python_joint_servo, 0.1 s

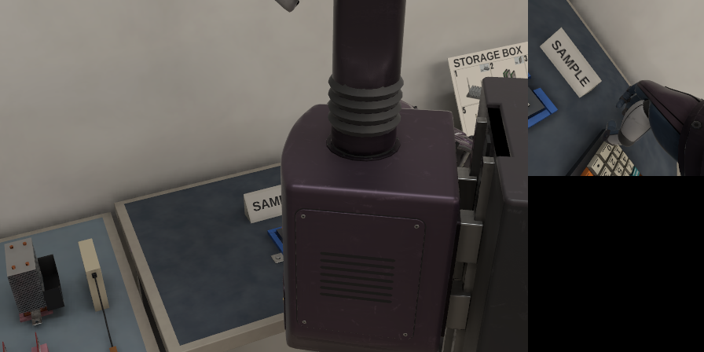R joints -54 32 67 102 58 -59 0, 129 -596 66, -4 -1 -100, 75 -66 -3, 15, tips 14 20 91, 14 59 92, 5 36 62, -8 34 55, -18 33 50. Torso joints 708. Base. Camera 16 530 758, 20 -83 -52, -98 -21 -4
arm.servo_j([-0.936, 0.555, 1.167, 1.777, 1.011, -1.026, -0.004])
arm.gripper.move(0.015)
arm.move_thumb(0.014, 0.020, 0.091)
arm.move_index(0.014, 0.059, 0.092)
arm.move_middle(0.005, 0.036, 0.062)
arm.move_ring(-0.008, 0.034, 0.055)
arm.move_little(-0.018, 0.033, 0.050)
torso.move(0.708)
base.move(0.000, 0.000, 0.000)

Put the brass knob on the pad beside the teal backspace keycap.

arm.servo_j([-0.811, 0.660, 1.222, 1.388, 1.238, -1.008, -0.462])
arm.move_little(-0.018, 0.033, 0.049)
